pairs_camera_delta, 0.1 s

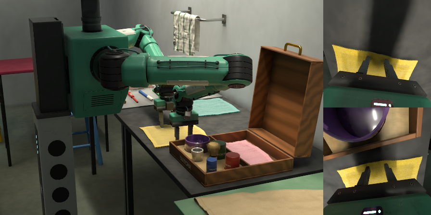R 90 136 1943, 0 94 33, -96 10 -28, 43. L 26 76 2135, 2 96 26, 95 -10 29, 43. Base. Camera 732, -1 -95 -30

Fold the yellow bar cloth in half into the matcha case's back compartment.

R: position x=+0 y=+3 z=+0 rotation rx=-0.1 ry=+0.0 rz=+0.3 grip=-1 | L: position x=+0 y=+2 z=+1 rotation rx=+0.2 ry=+0.0 rz=+0.1 grip=-1 | base forward=+0 left=+0 turn_left=+0.0
